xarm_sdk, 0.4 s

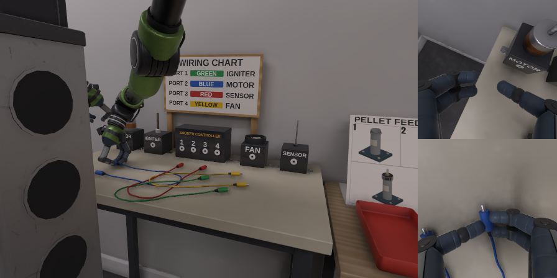R 408 257 4, 8 10 -99, 99 -11 7, 5, tips 0 -11 125, 12 11 129, -12 11 129. L 522 430 138, 48 23 -85, 35 -94 -5, 26, tips 0 22 130, 12 -21 131, -12 -21 131. Base. Camera -303 -366 312, 91 34 -22, 35 -93 2
right.set_servo_cartesian([407.7, 256.9, 3.7, 175.8, -6.0, 84.3])
right.set_gripper_position(32)
right.move_thumb(0.0, -11.1, 125.3)
right.move_index(11.5, 10.5, 129.5)
right.move_middle(-11.5, 10.8, 129.4)
left.set_servo_cartesian([521.7, 430.0, 138.3, -176.5, -32.1, 18.5])
left.set_gripper_position(173)
left.move_thumb(0.0, 21.9, 129.6)
left.move_index(11.5, -20.9, 131.1)
left.move_middle(-11.5, -20.9, 131.1)
base.move(0.0, 0.0, 0.0)

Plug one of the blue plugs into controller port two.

right.set_servo_cartesian([419.2, 235.7, 54.1, 175.4, -10.8, 76.7])
right.set_gripper_position(0)
right.move_thumb(0.0, 4.0, 115.6)
right.move_index(11.5, -3.7, 120.5)
right.move_middle(-11.5, -3.2, 120.5)
left.set_servo_cartesian([521.4, 429.8, 138.7, -176.5, -32.2, 18.5])
left.set_gripper_position(176)
left.move_thumb(0.0, 22.6, 129.5)
left.move_index(11.5, -21.5, 131.1)
left.move_middle(-11.5, -21.5, 131.1)
